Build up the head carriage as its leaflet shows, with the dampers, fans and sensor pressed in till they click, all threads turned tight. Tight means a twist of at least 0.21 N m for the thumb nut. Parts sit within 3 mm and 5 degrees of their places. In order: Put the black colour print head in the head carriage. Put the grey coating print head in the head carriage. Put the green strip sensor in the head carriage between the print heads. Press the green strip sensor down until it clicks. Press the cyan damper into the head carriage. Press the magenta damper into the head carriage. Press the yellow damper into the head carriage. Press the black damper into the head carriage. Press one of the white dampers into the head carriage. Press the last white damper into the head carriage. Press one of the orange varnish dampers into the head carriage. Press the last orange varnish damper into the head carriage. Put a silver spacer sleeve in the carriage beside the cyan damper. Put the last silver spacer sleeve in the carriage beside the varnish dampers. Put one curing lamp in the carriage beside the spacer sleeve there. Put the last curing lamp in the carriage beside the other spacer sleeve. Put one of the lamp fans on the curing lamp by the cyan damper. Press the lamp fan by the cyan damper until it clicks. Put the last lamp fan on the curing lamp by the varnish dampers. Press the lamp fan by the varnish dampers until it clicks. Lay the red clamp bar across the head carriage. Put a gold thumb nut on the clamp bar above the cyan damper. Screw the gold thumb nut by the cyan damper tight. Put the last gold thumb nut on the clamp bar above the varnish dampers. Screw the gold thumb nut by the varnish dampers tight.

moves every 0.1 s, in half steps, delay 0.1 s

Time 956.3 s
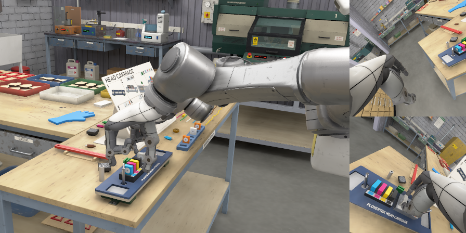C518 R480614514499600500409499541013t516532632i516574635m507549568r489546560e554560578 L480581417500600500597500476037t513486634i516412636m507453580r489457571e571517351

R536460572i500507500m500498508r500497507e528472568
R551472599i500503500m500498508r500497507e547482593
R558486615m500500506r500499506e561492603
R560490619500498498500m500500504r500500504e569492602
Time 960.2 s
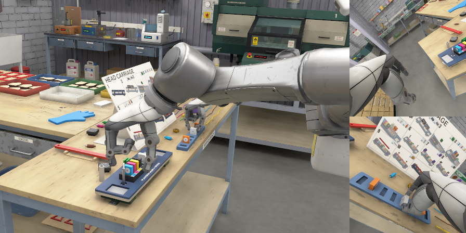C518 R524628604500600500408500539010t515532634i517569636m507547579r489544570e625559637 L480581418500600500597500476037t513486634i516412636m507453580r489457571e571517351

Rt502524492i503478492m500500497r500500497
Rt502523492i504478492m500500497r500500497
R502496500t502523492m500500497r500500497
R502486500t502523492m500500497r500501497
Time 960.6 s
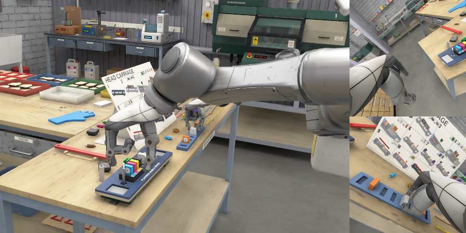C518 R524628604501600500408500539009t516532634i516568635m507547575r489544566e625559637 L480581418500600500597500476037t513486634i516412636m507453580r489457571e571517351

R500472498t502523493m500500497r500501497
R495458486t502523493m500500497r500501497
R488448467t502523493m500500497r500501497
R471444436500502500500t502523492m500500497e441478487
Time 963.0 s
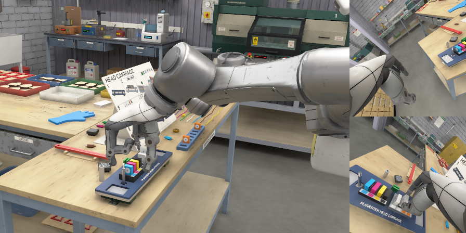C518 R480614516500600500409500541009t516533634i517569635m507548568r489546560e554558580 L480581418500600500597500476037t513486634i516412636m507453580r489457571e571517351

Rt503523492
Rt503523492
Rt503523492
R504498502t503523492
R504498504t503523492
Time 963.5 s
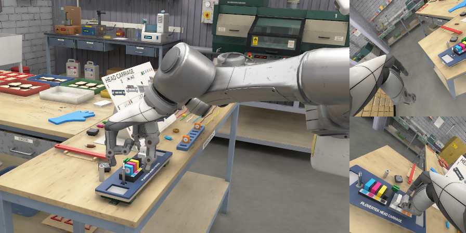C518 R480614516500600500409500541009t516533634i517569635m507548568r489546560e555558581 L480581417500600500597500476037t513486634i516412636m507453580r489457571e571517351

Rt503523492
Rt503523492
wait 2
R504498500
R504500500502500500500
R504504500
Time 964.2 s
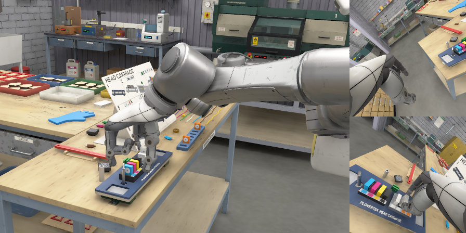C518 R480615517500600501409500541009t516533634i517569635m507548568r489546560e555558581 L480581417500600500597500476037t513486634i516412636m507453580r489457571e571517351

R504506500
R502508502
R502510502
R502510500
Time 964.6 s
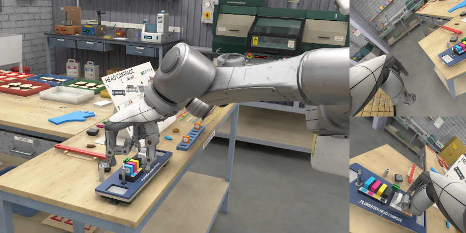C518 R480617517500600501409500541009t516533634i517569635m507548568r489546560e555560580 L480581417500600500597500476037t513486634i516412636m507453580r489457571e571517351

R504510500
R504506500
R504502500
hold
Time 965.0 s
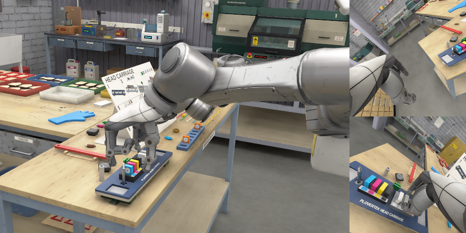C518 R481618517500600501409499541009t516533634i517569635m507548568r489546560e555561580 L480581417500600500597500476037t513486634i516412636m507453580r489457571e571517351

hold
R504506500t505535486i505467485r500500501
R506512500t507545476i508457475
R506518500t508546475i509456474
R508524500t507546475i508455473
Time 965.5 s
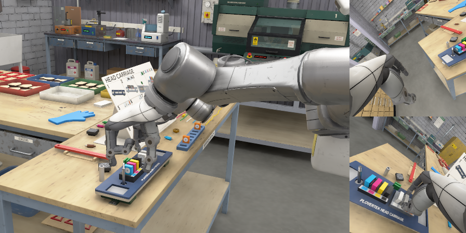C518 R481619517499600501409499541007t516535633i517570635m507548568r489546561e555561580 L480580417500600500597500476037t513486634i516412636m507453580r489457571e570517351

R508530500t507543477i510453473r500500499
R506534502t506542477i510451474
R504534502t505541477
Rt505541478e500510496
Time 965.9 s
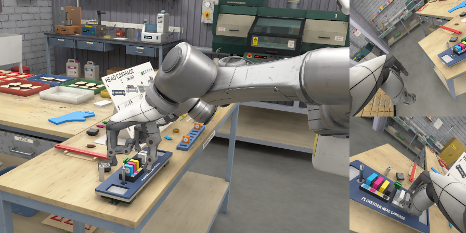C518 R482619516498600501409498541006t517538632i516573634m507548568r489546560e555562580 L481580417500600500597500476037t513486634i516412636m507453580r489457571e570517351

Rt505541478
Rt505541478
R502528504t503532485i507461484
R500514504t501511496i502486497
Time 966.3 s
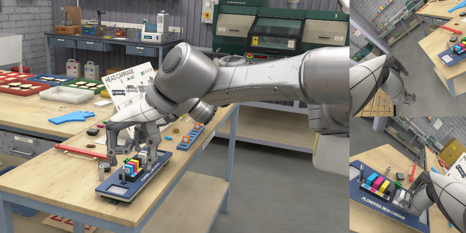C518 R482619516498600501409498541006t517538632i516573635m507548568r489546560e555562580 L481581417500600500597500476037t513486634i516412636m507453580r489457571e570517351

R500498504t500499500i500501500
R500496504
R502494502
R504480502t501502499i500502500
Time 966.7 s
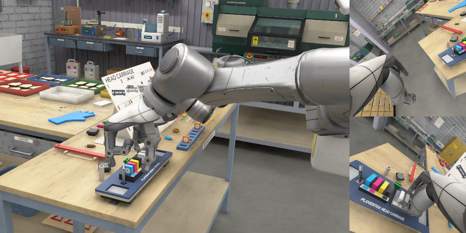C518 R481619517500600501409500541011t516534633i516574635m507548568r489546560e555561580 L480581417500600500597500476037t513486634i516412636m507453580r489457571e570517351

R506464504t500500499i500503500
R515448521t499492500i500508500m500499504r500499503
R526440543t498487501m500499506r500499506e518458543
R542452576t498489502i500505501m500500506r500499507
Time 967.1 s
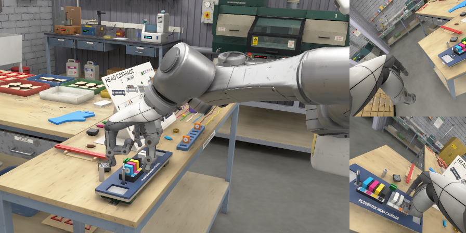C518 R483610521500600501409499541019t515528632i516581635m507547571r489545563e557555585 L480581417500600500597500476037t513486634i516412636m507453580r489457571e570517351

R557472601500498500500i500501501m499500507r500499506
R564494616t499497501i500498500m499500506r500499505
R566508618500498498500r500499504e579500600
R566518616498498498500i500498500m500500503e585502595
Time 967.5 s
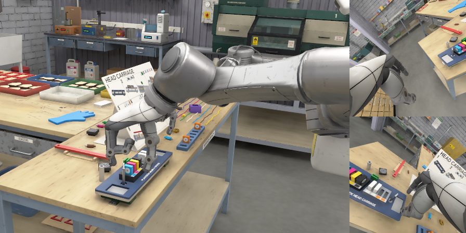C518 R495607543499600501408499540026t514521634i516581635m506547579r489544570e571554606 L480581418500600500597500476037t513486634i516412636m507453580r489457571e571517351

R564524614e593508589
R564532614500498498500e600516581
R562538611500498498500e600514571
R557540601500498498500
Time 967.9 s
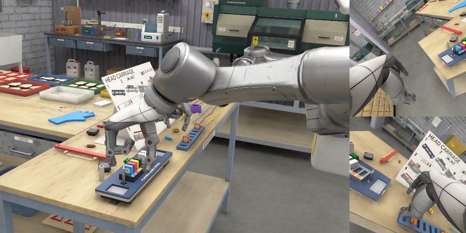C518 R508613566500600500408500539026t514521634i516581636m507547580r489544571e592556624 L480581417500600500597500476037t513486634i516412636m507453580r489457571e571517351

R551542587
R535540560500498500500
R520536533
R509522515
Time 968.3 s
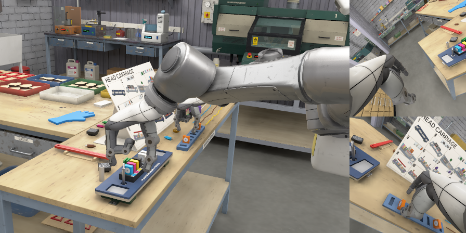C518 R516622580500600500407500538026t514521634i516581636m507547580r489544571e606560631 L480580418500600500597500476037t513486634i516412636m507453580r489457571e571517351

hold
hold
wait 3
R502500498
hold
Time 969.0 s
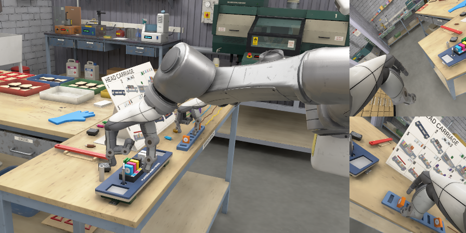C518 R516623580500600500407500538026t514521634i516581636m507547580r489544571e606560631 L480581418500600500597500476037t513486634i516412636m507453580r489457571e571517351

hold
R502498500
hold
R502500500t500502500i500498500
R502510502500502500500t501505500i500495500
R502520502i500495500
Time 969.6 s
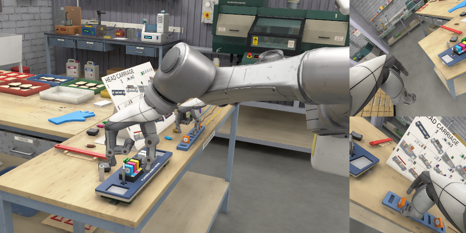C518 R516623580500600500407500538025t514522634i516580636m507547580r489544571e606561631 L480581417500600500597500476037t513486634i516412636m507453580r489457571e571517351

R504522502500502500500t501504500i500494500
R502518502t501504500i500494500
Ri500494500
R502502500t501504500i500494500
